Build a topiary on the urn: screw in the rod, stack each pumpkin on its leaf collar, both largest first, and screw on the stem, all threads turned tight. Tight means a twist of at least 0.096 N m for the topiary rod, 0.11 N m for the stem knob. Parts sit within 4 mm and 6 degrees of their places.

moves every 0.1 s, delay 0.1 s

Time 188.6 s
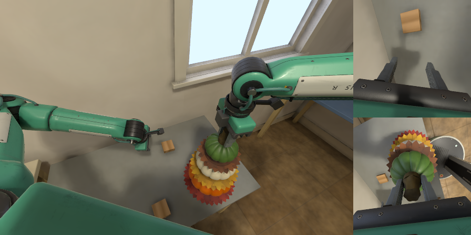C546 R537597318500600500521500402037e625524289 L464659354508593535499536407061e373573323

R501499499500501500525
hold
hold
hold
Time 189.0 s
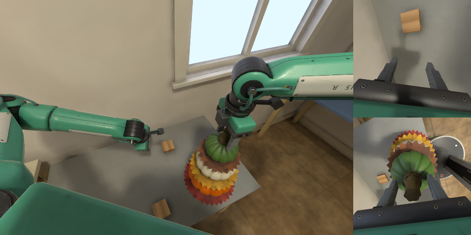C546 R538597318500600500521500402062e625524289 L464659354508593535499536407061e373573323

R500493498
R500482498
R500468498
R501456498501500500500
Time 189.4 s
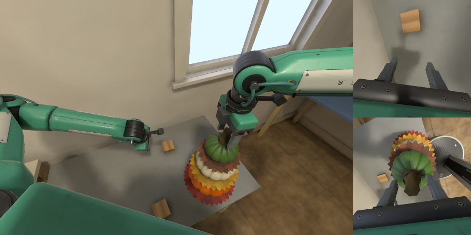C546 R537592318500600500521500402062e625523289 L464659354508593535499536407061e373573323

R509454494502500501500e508480480
R522463486504500501500
R536475477505500501500
R544487472505500501500
